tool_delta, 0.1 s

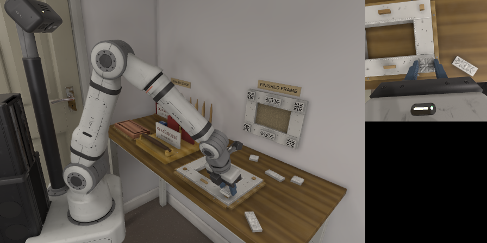R 168 509 669, 32 91 27, 65 0 -76, 39. Base. Camera 564, 1 36 93, 100 -2 0

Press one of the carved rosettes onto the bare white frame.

R493500515500500500491 B500500500
